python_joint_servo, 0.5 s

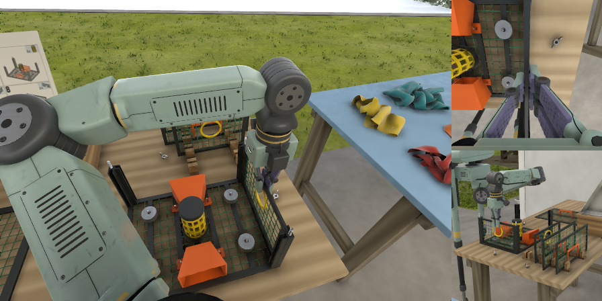R joints -25 107 71 128 64 94 -97, 476 -237 145, -1 1 -100, -16 -99 0, 5. Torso joints 616. Base. Head -24 44. Camera 231 -34 550, 66 -29 -69, -41 -91 0
arm.servo_j([-0.439, 1.873, 1.238, 2.231, 1.122, 1.639, -1.697])
arm.gripper.move(0.005)
torso.move(0.616)
base.move(0.000, 0.000, 0.000)
head.move(-0.420, 0.766)

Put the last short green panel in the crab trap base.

arm.servo_j([-0.441, 1.875, 1.235, 2.237, 1.128, 1.636, -1.700])
arm.gripper.move(0.024)
head.move(-0.422, 0.766)
